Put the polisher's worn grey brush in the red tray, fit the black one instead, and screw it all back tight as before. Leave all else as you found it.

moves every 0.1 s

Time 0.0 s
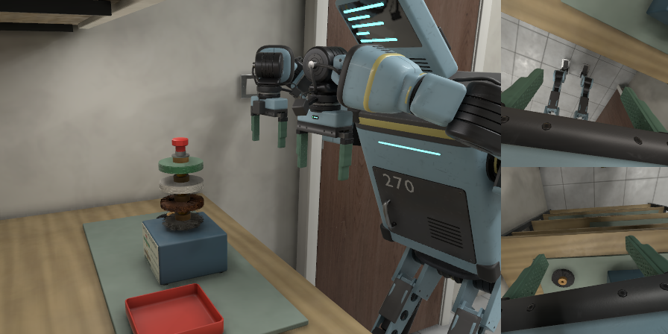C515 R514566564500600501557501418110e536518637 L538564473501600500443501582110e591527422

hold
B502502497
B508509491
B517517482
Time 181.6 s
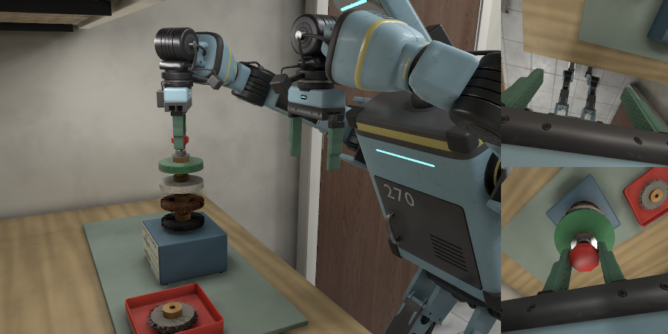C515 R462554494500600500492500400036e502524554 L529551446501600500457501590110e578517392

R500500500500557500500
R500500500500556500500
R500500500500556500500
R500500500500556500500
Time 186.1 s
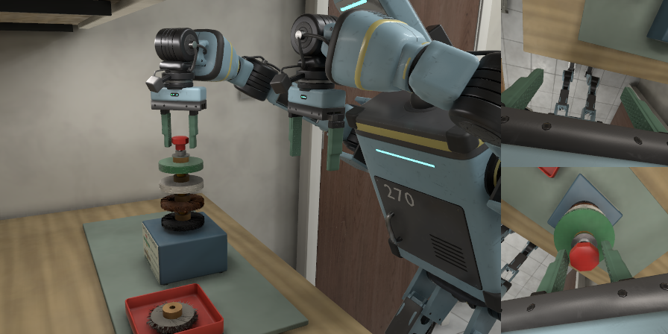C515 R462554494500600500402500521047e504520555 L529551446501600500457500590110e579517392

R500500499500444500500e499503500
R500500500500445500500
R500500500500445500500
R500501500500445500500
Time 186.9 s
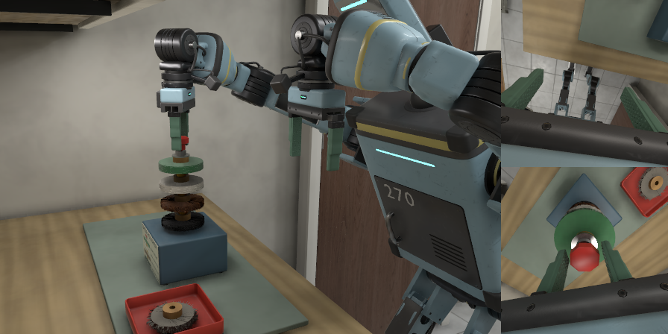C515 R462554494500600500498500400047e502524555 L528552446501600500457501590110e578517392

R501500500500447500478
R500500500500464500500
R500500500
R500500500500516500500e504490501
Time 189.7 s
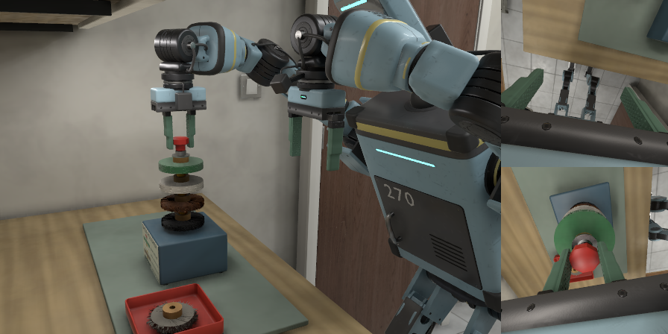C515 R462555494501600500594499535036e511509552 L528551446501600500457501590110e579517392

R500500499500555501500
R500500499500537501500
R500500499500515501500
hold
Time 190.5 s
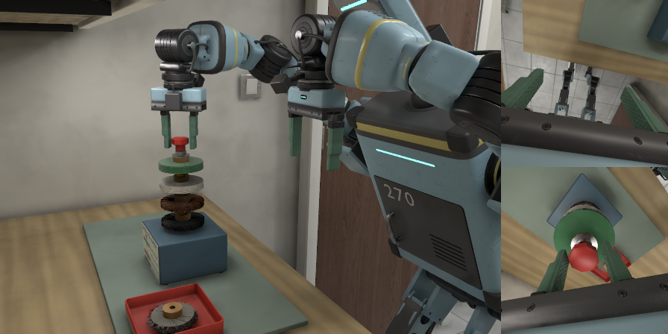C515 R462555494500600500599500485047e512507552 L529551446501600500457501590110e579517392

R499500501500455500500
R499500501500446500500
R500501500500445500500
R500500500500445500500
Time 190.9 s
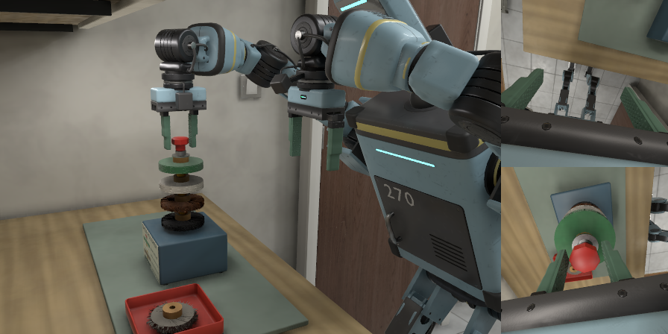C515 R462555494500600500583500555047e510511554 L528551446501600500457501590110e579517392

R500500500501445500500
R500500500500445501500
R500500500500445500500e497505502
R500500501500445500500
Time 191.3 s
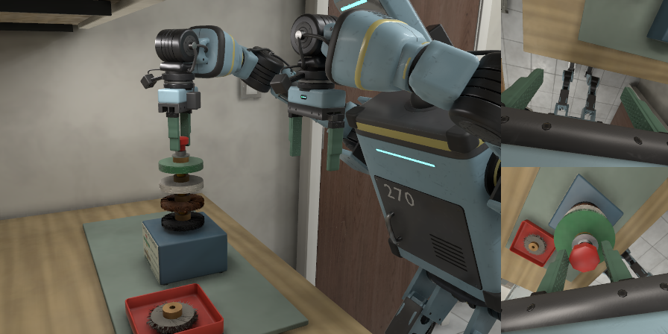C515 R462555494500600500526500596047e508514554 L529551446501600500457500590110e579517392

R500500500500444500500
R500501500500444500500
R500500500500445500500
R500500500500445500500e498504500
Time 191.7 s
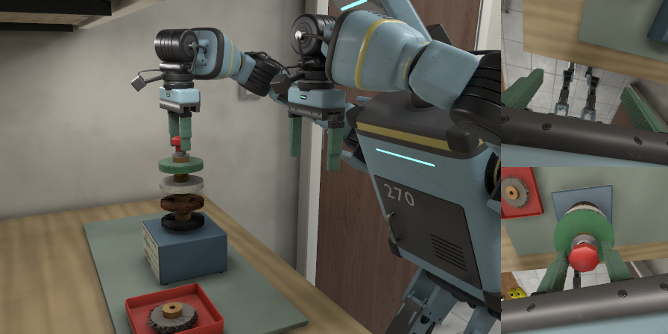C515 R462555494500600500439500579047e506517555 L528551446501600500457501590110e579517392

R500500500500445500500
R500500500500445500500
R500500500500445500500
R500500500500445500500
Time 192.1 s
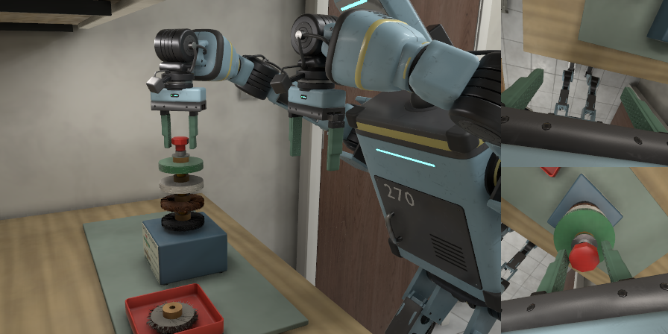C515 R462555494500600500402500519047e505519555 L529551446501600500457500590110e579517392

R500500500500444500500
R500500500500444501500e498503500
R500500500500445500500
R500500500500445500500
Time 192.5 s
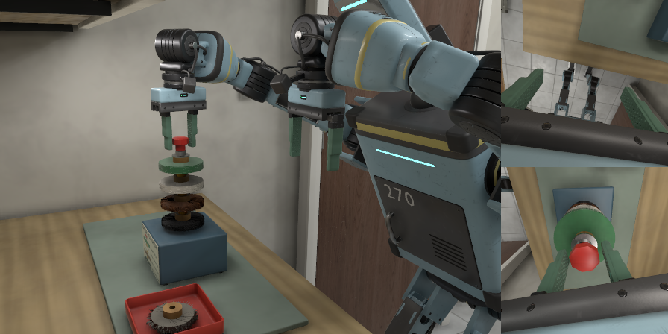C515 R462554494500600500426500433047e504521555 L529551446501600500457501590110e578517392

R500500500500444500500
R500500500500444500500e499502500
R500501500500445500500
R501500499500445500500
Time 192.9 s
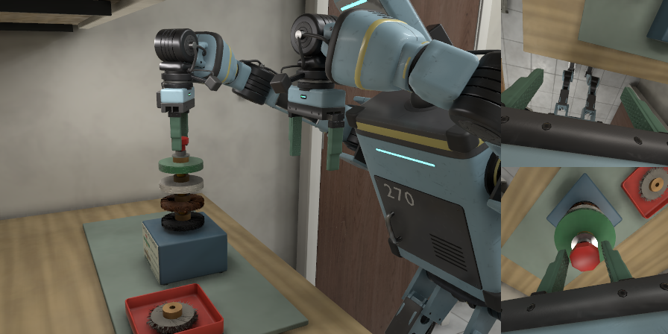C515 R462554494500600500500500400047e503523555 L529551446501600500457501590110e579517392

R500501500500448500478
R500500500500465500500
R500500500500489500500
R500500500501519500500
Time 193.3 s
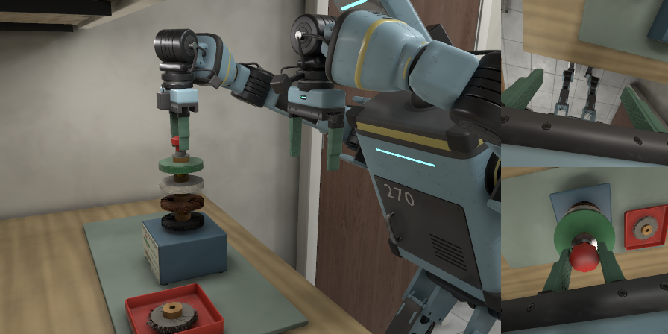C515 R462555494500600499548499412036e502525555 L528551446501600500457501590110e579517392

R500500500501543500500
R500500500500554500500e503493501
R500500500500556500500
R500500500500556500500
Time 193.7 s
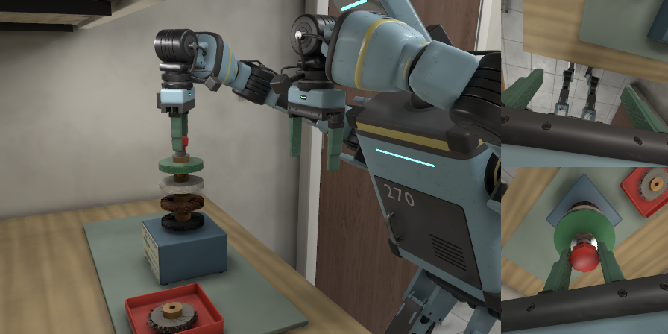C515 R462555494500600500478500402036e503523555 L529552446501600500457501590110e579517392

R500500500500556500500
R500500500500556500500
R500500500500557500500e503493500
R500500500500557500500
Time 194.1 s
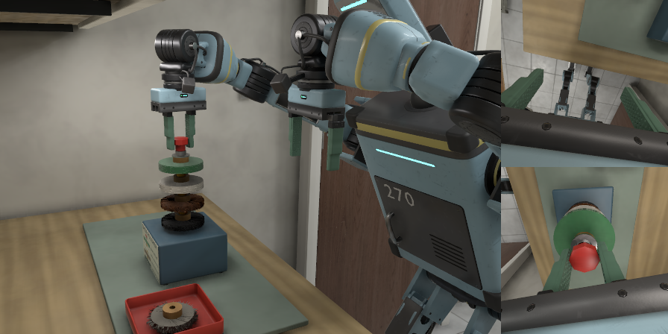C515 R462555494500600500413500451036e504521555 L529551446501600500457501590110e579517392

R500500500500556500500
R500500500500556500500
R500500500500556500500e504493499
R500500500500556500500
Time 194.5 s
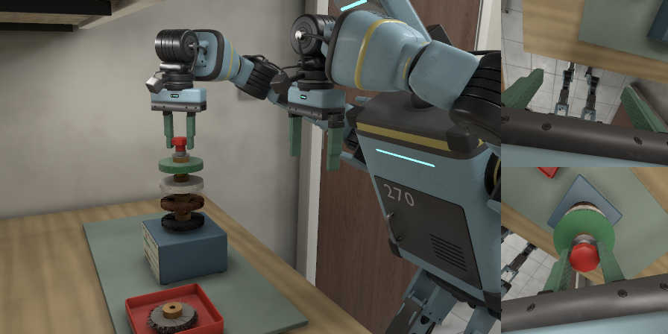C515 R462555494500600500405500532036e505518555 L528552446501600500457501590110e578517392

R500500500500556500500
R500500500500556500500
R500500500499556500500e504492500
R500500500499556500500
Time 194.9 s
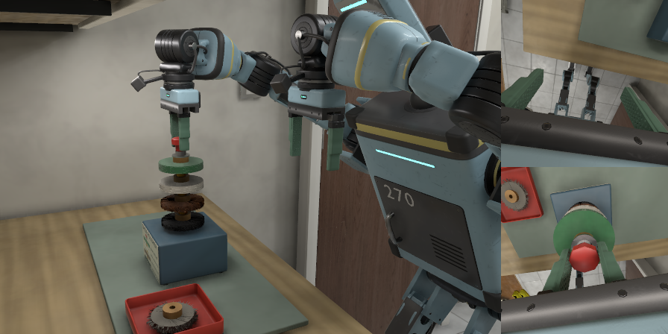C515 R462555494500600500460500592036e507516554 L529551446501600500457501590110e578517392

R500500500499556500500
R500500500499557500500
R500500500499556500500
R500500500499556500500e505491499
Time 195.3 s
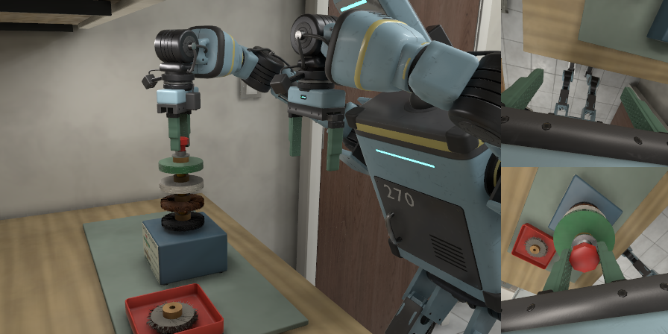C515 R462555494500600501541499591036e508513554 L528551446501600500457501590110e578517392

R500500500499556500500
R500500500499556501500
R500500500499556501500
R500500500499556501500
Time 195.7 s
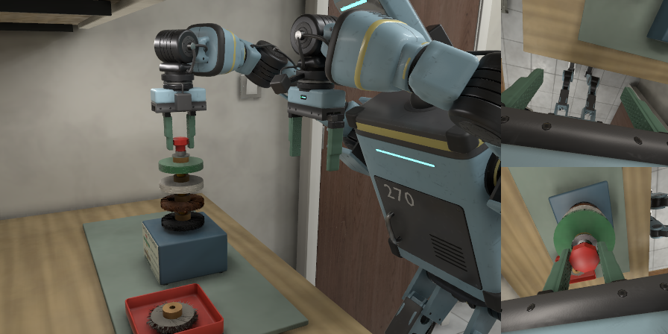C515 R462555494501600500595499531036e510510553 L528552446501600500457501590110e578517392

R500500500499552501500
R500500500500533501500e505493498
R500500500500512501500
R500500500500502501500
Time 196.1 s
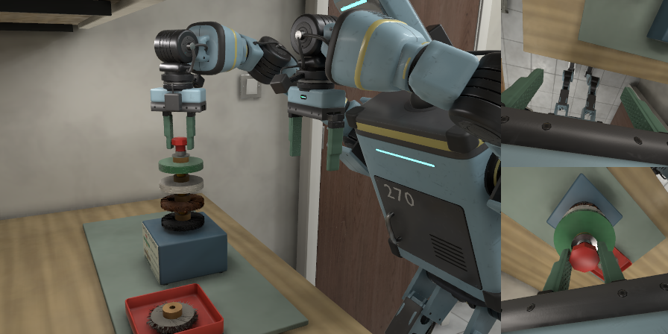C515 R462555494501600500598499481036e512508552 L528551446501600500457501590110e579517392

hold
R500500500500500501511
R500500500500498501500
R500500500500493501500e496505503
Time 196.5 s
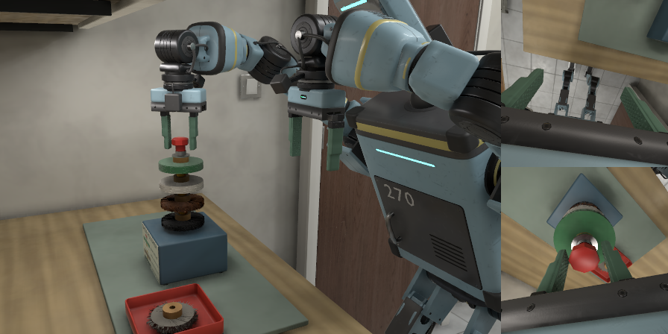C515 R462555494500600500598500482047e512508552 L529551446501600500457501590110e579517392

R500500500500475500500
R499501500500456500500
R499500500500446500500
R500500500500445500500
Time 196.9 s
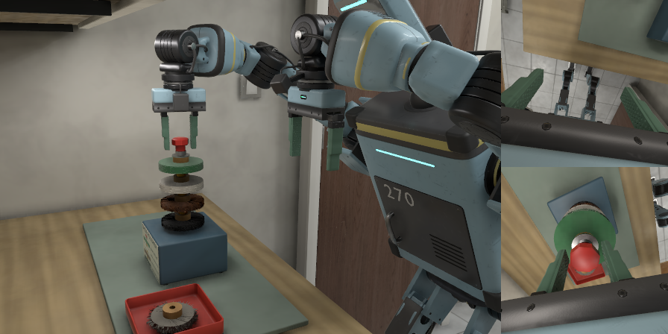C515 R462555494500600500596500527047e509512554 L528551446501600500457501590110e579517392

R500500500500445500500
R500500500500445500500
R500500501500445501500
R500500500500445501500
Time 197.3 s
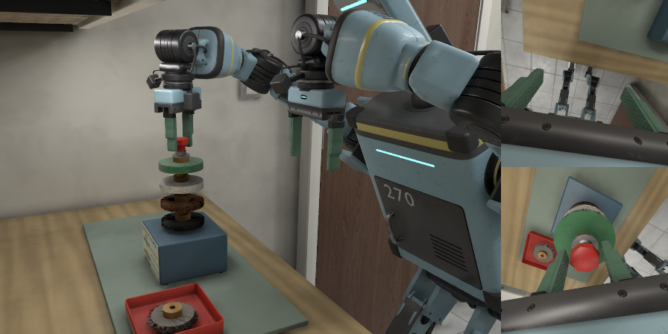C515 R462555494500600500536500593047e507515555 L528551446501600500457500590110e579517392

R500500500501445500500e500501499
R500500500501446500500
R500500500500446500500
R500501500500446500500
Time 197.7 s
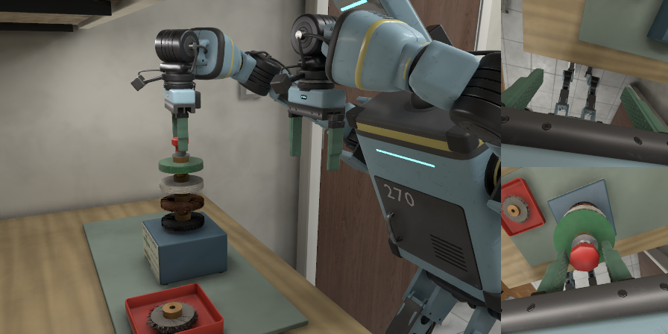C515 R462555494500600500458500591047e506517555 L529551446501600500457500590110e579517392

R500500500500445500500
R500500500500445500500e498503500
R500500500500445500500
R500499500500445500500
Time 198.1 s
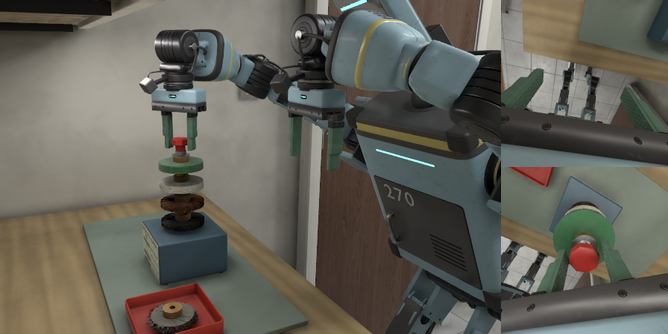C515 R462555494500600500409500541047e505519555 L528551446501600500457501590110e579517392

R500500500500445500500
R500501500500444500500
R500500500500444500500
R500500500500445500500e499503500
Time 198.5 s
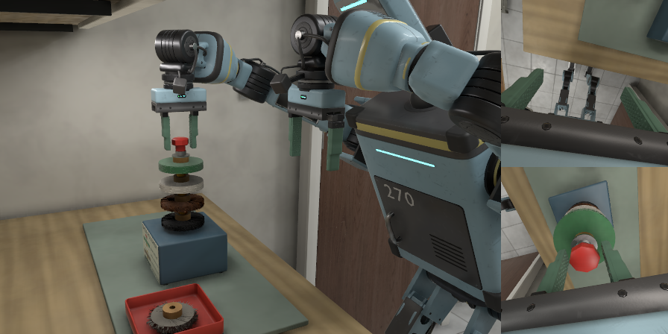C515 R462555494500600500413500451047e503522555 L528551446501600500457501590110e578517392

R500500500500445500500
R500500500500445500500
R500500500500445500500
R500500500501445500500
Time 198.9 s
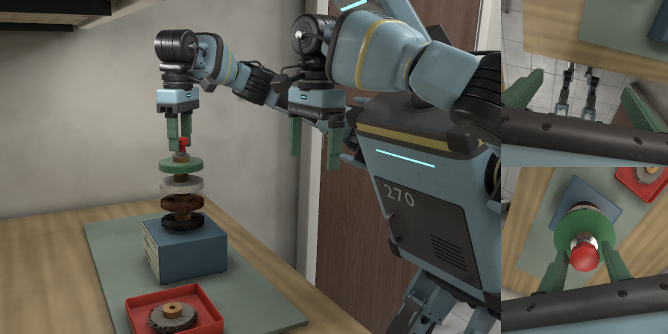C515 R462555494500600500477500403047e503524555 L529551446501600500457500590110e579517392

R500500500501444500500
R500500500500447500478e499501499
R500500500500464500500
R500500500500483500500
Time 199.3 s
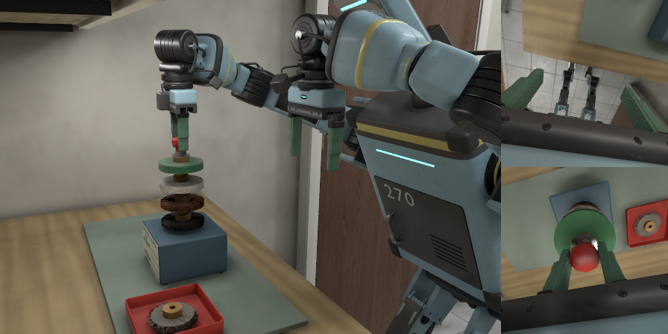C515 R462555494500600500543500410037e502525554 L529551446501600500457500590110e579517392

hold
R500500500500499500500
hold
hold
R500500500500521500500
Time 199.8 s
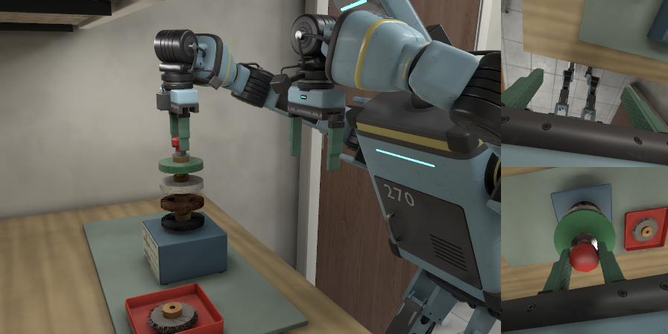C515 R462555494500600500550500414036e502525554 L529551446501600500457501590110e578517392

R500500500500542500500
R500500500500550500500
R500500500500550500500
R500500500500551500500e503494502
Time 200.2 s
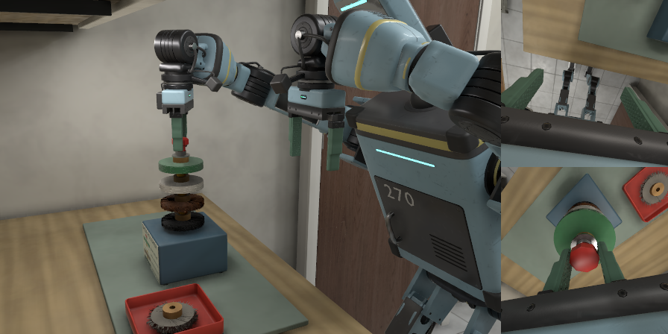C515 R462555494500600500495500400036e502524555 L529551446501600500457501590110e578517392

R500500500500551500500
R500500500500551500500
R500500500500550500500
R500500500500550500500
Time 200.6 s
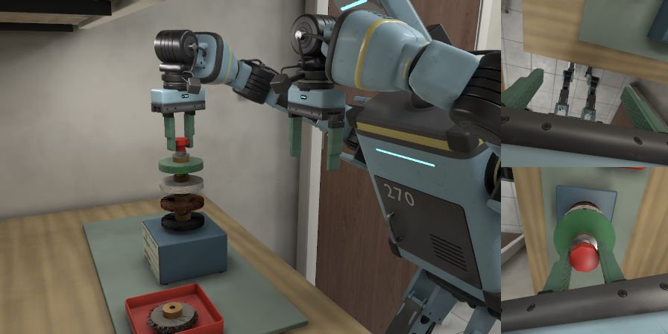C515 R462555494500600500428500431036e503522555 L529551446501600500457501590110e579517392

R500500500500551500500e504493501
R500500500500551500500
R500500500500550500500
R500500500500550500500
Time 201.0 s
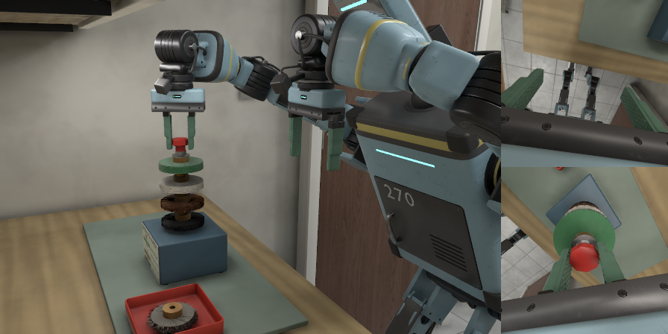C515 R462555494500600500400500508036e504520555 L529551446501600500457501590110e578517392

R500500500500551500500
R500500500500551500500
R500500500500550500500e504493500
R500500500500550500500
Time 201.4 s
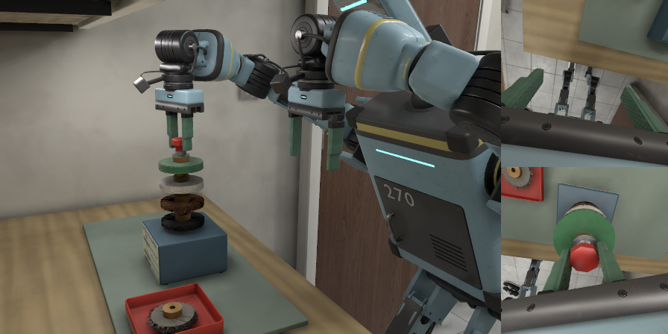C515 R462555494500600500426500568036e505518555 L529551446501600500457501590110e578517392

R500500500500551500500
R500500500500551500500
R500500500500549500500
R500500500500543500500e504493499
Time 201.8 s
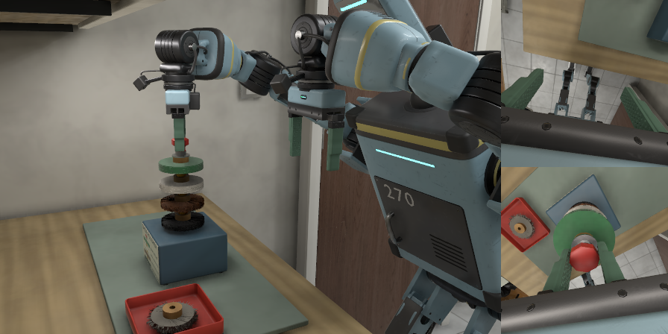C515 R462555494500600500501500600036e507516555 L529551446501600500457501590110e578517392

R500500500500536500500
R500500500500533500500
R500500500500531500500
R500500500500524500500
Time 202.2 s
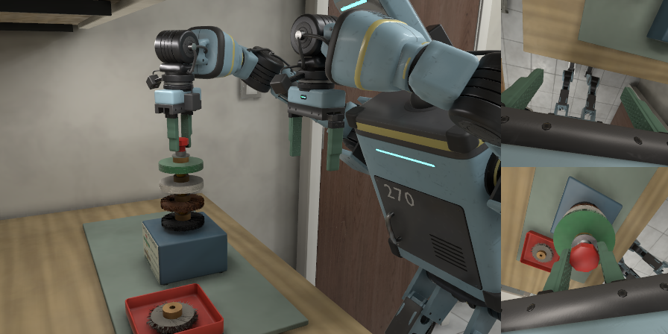C515 R462555494500600500549500587036e508514554 L528551446501600500457501590110e578517392

R500500500500516500500
R500500500500511500500
R500500500500511500500
R500500500500511500500
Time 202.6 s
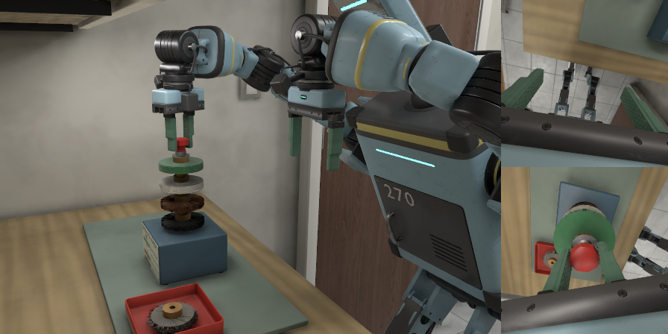C515 R462555494500600500564500577036e508513554 L529551446501600500457501590110e579517392

R500500500500511500500
R500500500500511500500
R500500500500511500500
R500500500500511500500
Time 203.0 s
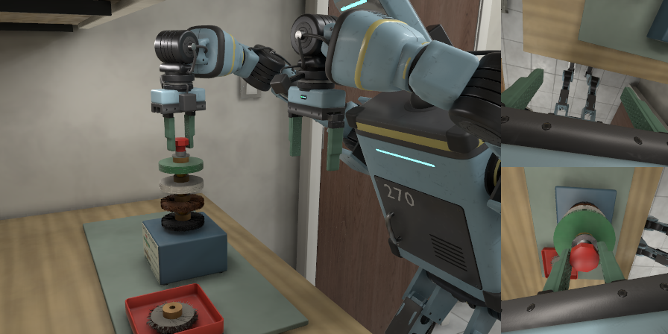C515 R462555494500600500575500566036e508513554 L529551446501600500457501590110e579517392

R500500500500512500500
R500500500500512500500
R500500500500511500500
R500500500500511500500
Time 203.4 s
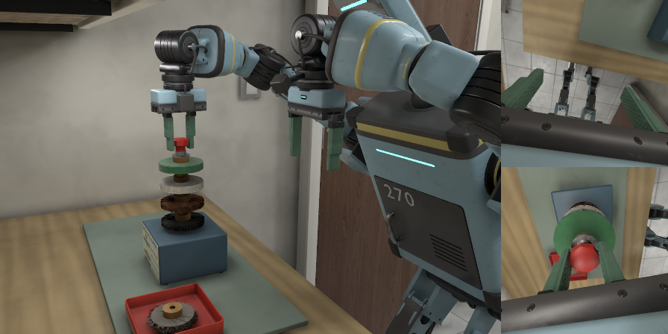C515 R462555494500600500586499552036e509512554 L529551446501600500457501590110e579517392

R500500500500499500500
hold
hold
hold
hold
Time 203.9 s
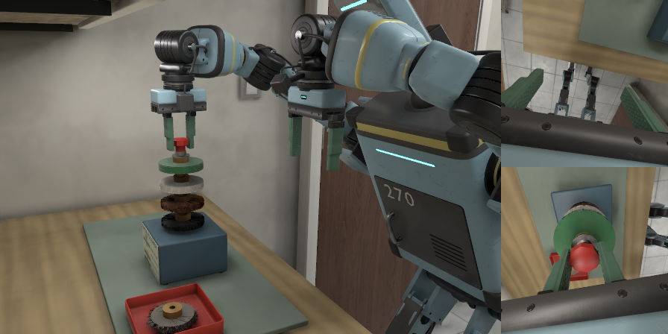C515 R462555494500600500586499552036e509512554 L529551446501600500457501590110e579517392

R500500500500499500520
R500498500
R500491500
R501483500
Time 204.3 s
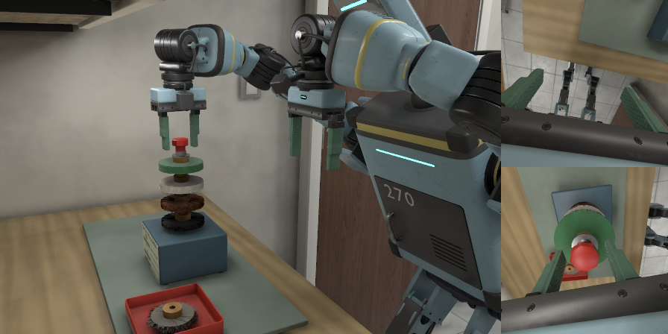C515 R462554494500600500585499552056e509512553 L528551446501600500457501590110e579517392

R504481501500499501500
R508484504500498501511
R517491510500496500500
R528497514500494500513
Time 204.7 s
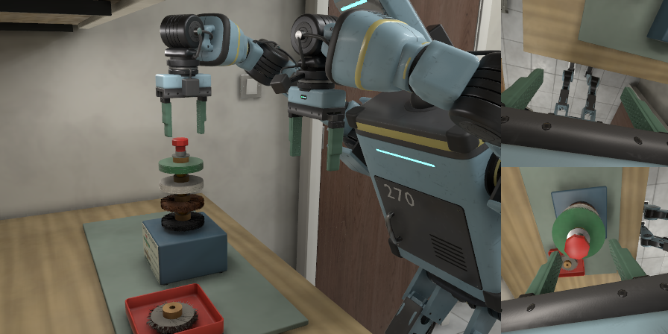C515 R464548495500600500584500554067e511509556 L529551446501600500457500590110e579517392

R537499518500493500500
R542499521500492499513e505502541
R544500522500492499500e505506540
R543500522500492499512e503510536
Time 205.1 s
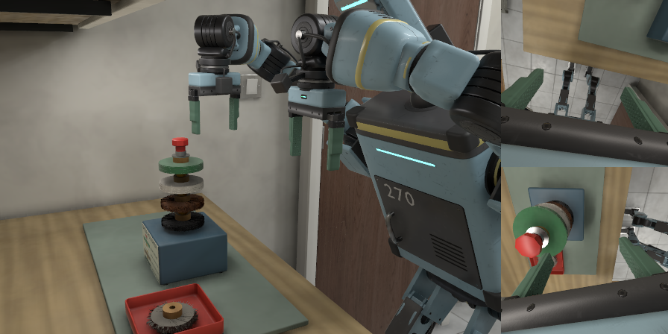C515 R481547503499600500577500563093e514509573 L529551446501600500457500590110e579517392

R543500521500491499500e501515532
R539500519500492499505e501515527
R531501515500494499500
R521499510500496499500
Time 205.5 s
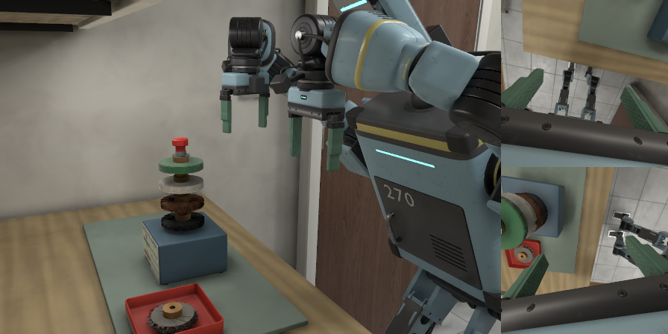C515 R499547513499600500569501573110e515514585 L529551446501600500457500590110e578517392

R511499505
hold
hold
hold
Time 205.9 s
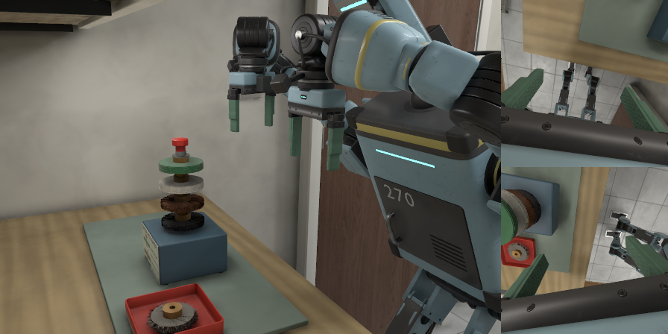C515 R502547514500600500568500574110e515514587 L529551446501600500457500590110e578517392

hold
hold
hold
hold
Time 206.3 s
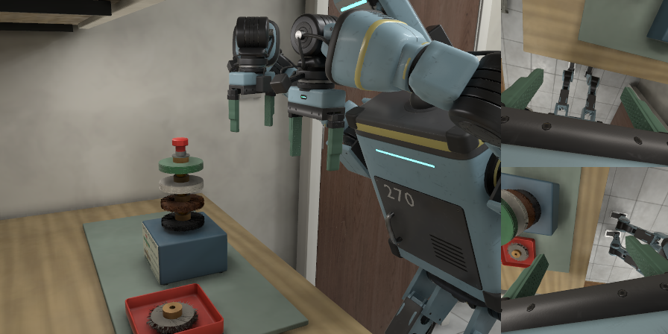C515 R502547514500600500568500574110e515514586 L529551446501600500457501590110e578517392

hold
hold
hold
hold
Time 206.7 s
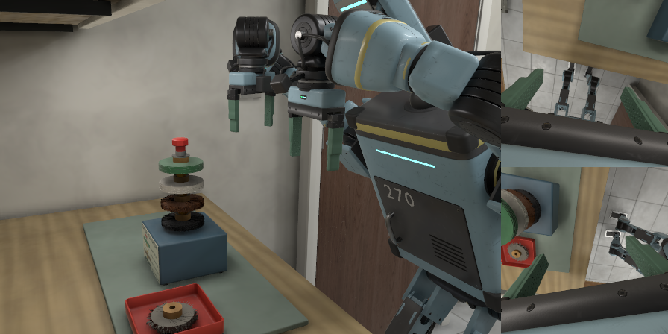C515 R502547514500600500568500574110e515514586 L529551446501600500457501590110e578517392

done
